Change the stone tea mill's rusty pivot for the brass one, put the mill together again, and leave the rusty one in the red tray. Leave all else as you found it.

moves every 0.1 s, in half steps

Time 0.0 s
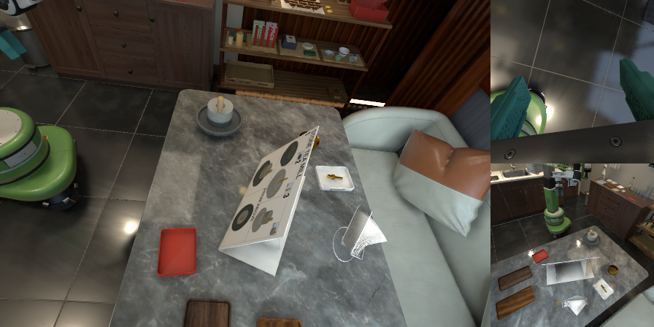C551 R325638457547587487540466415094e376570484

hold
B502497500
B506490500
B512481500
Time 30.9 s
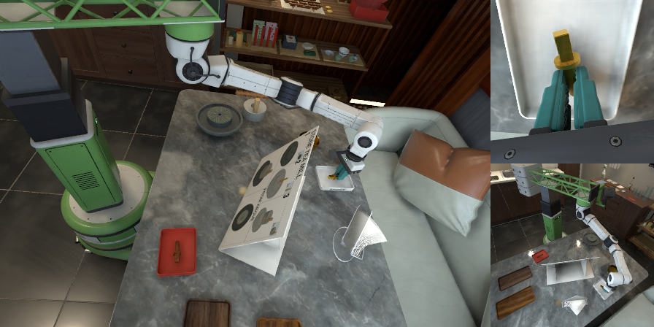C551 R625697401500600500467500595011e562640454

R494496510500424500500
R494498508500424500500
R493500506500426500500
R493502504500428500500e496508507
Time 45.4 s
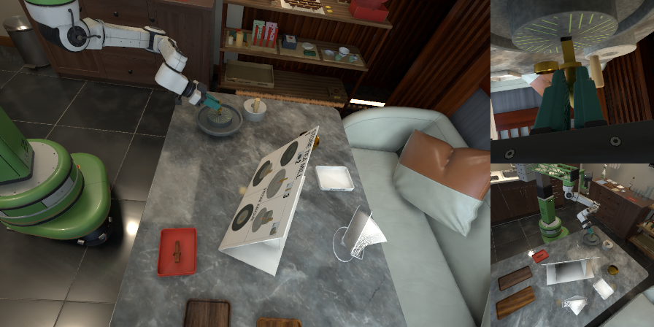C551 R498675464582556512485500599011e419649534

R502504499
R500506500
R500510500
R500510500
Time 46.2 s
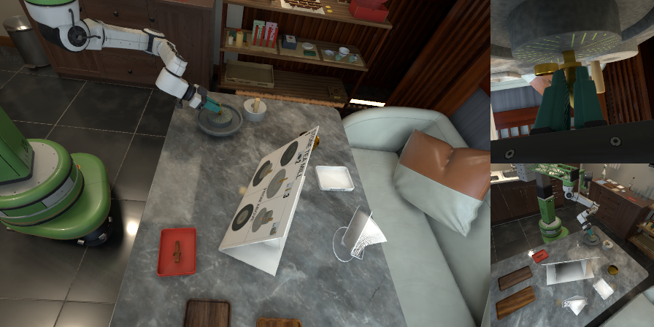C551 R498679464583554512485500599011e417651534

R498510499
R498512499
R498510499
R498510499
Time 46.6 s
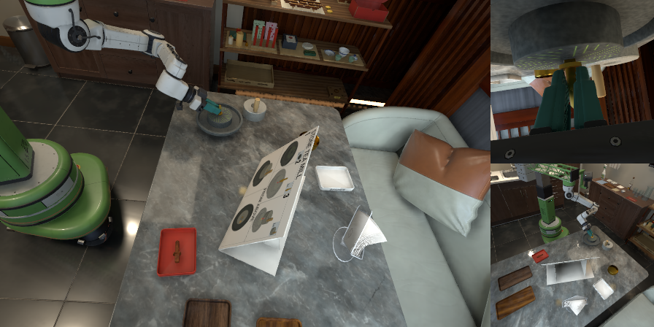C551 R498681464583554512485500599011e416653534

hold
R498508499501500502500
hold
hold
R498502499501500502519
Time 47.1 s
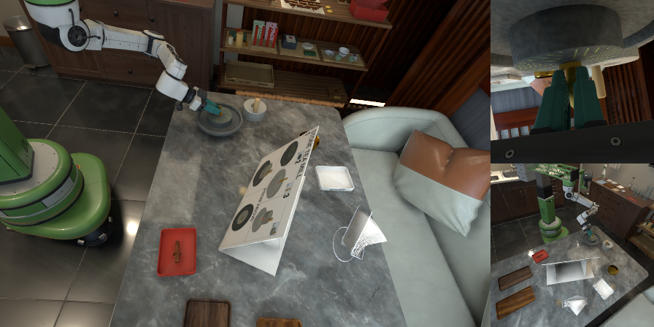C551 R498681464583554512485500599011e416653534

R498500499
R498498499
hold
hold
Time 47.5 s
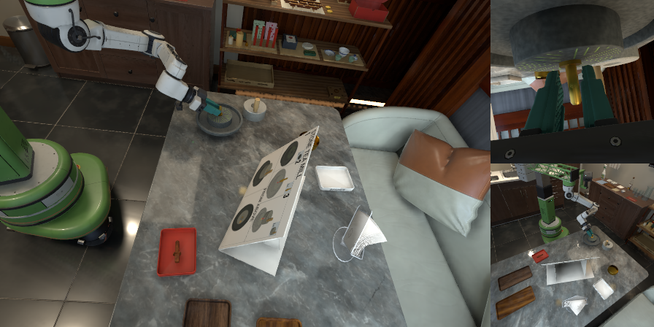C551 R498681464583554513485500599027e417653534

hold
hold
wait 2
R496494499
R491488498
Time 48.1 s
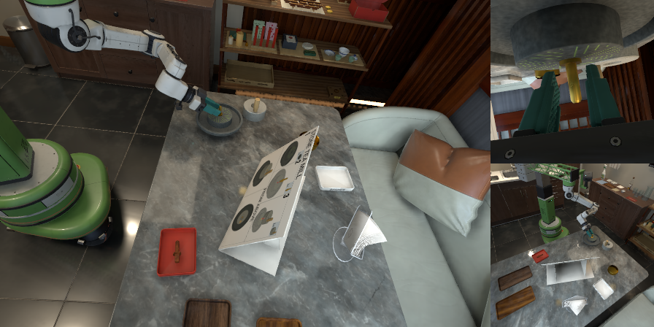C551 R497680464583554513485500599030e417653534

R485478498
R481468499e504482505
R479456500e506476507
R484450502501502502520e507472509
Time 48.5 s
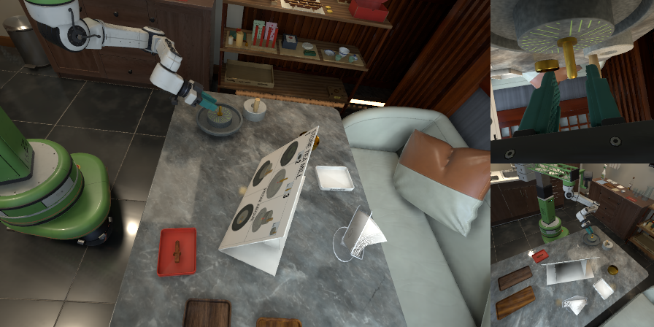C551 R493673464583554512485500599030e417649535

R505450511499504504500e504466513
R532458524498506509500
R560476537499510511500
R583496545499512513500
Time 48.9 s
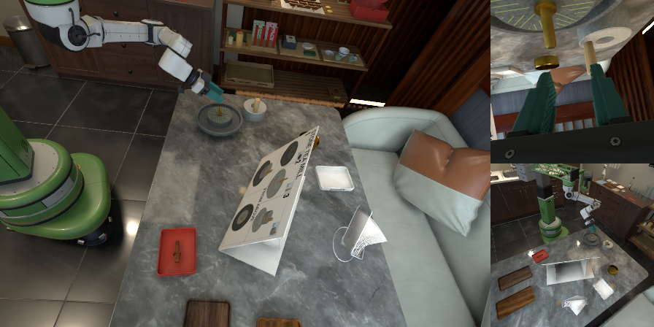C551 R502666469580560507491499600042e417642538

R597514549497512513500e505476505
R600528546497512513500e515482496
R592534540499510511500e518492491
R577534530500508508500e524498483
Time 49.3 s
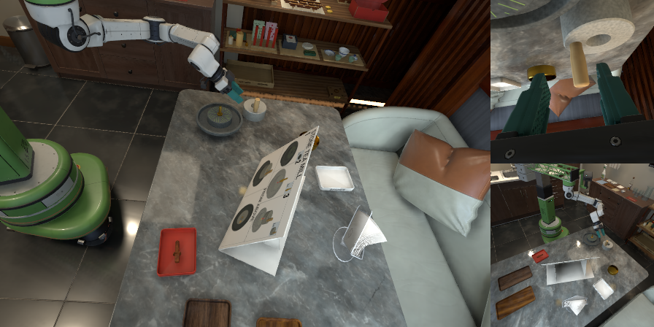C551 R523671479574567501499500600050e420638537

R555528520499506504500e519500486
R535518513499504502500
R517510508
hold
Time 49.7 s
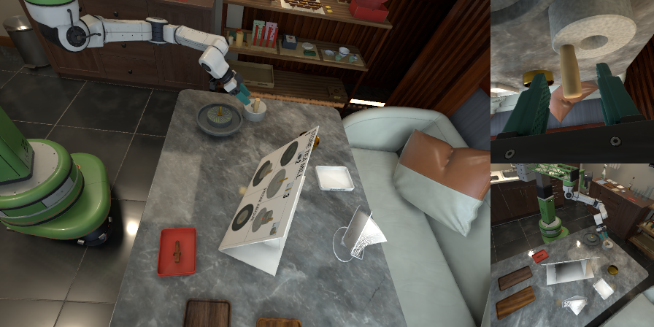C551 R529675481573569499501501600050e423638535

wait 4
R499500498
hold
hold
hold
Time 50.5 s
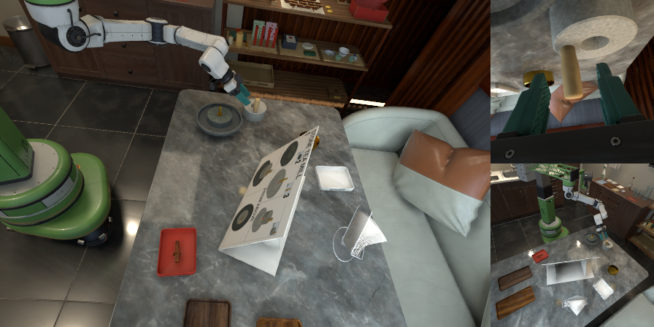C551 R529675481573569499501501600050e423639535

R512506499
R524512497
R538522494500502500500
R548526493
